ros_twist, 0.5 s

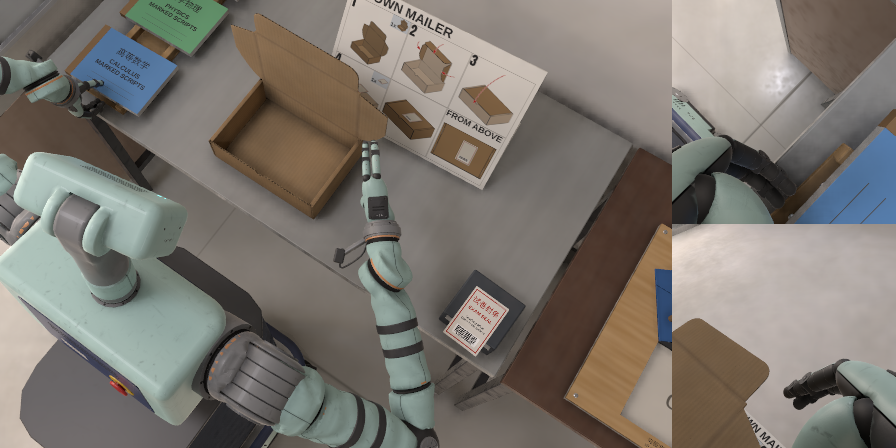R 484 -154 237, 67 53 -53, 42 32 85, 81, tips 13 -10 103, 18 89 104, 3 90 105. L 374 490 42, 82 3 -57, 57 2 82, 35, tips 13 -16 105, 18 -64 105, 3 -63 105. Base. Camera 51 -390 1318, 27 20 -94, 57 -82 -1

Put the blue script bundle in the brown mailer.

right_twist: {linear: {x: 0.000, y: 0.000, z: 0.000}, angular: {x: 0.00, y: 0.00, z: 0.00}}
right_gripper: {position: 0.081}
right_thumb: {thumb_x: 0.000, thumb_y: 0.000, thumb_z: 0.000}
right_index: {index_x: 0.000, index_y: 0.000, index_z: 0.000}
right_middle: {middle_x: 0.000, middle_y: 0.000, middle_z: 0.000}
left_twist: {linear: {x: 0.057, y: 0.002, z: -0.004}, angular: {x: 0.00, y: 0.00, z: 0.00}}
left_gripper: {position: 0.036}
left_thumb: {thumb_x: 0.000, thumb_y: 0.000, thumb_z: 0.000}
left_index: {index_x: 0.000, index_y: 0.000, index_z: 0.000}
left_middle: {middle_x: 0.000, middle_y: 0.000, middle_z: 0.000}
cmd_vel: {linear: {x: 0.000, y: 0.000}, angular: {z: 0.000}}
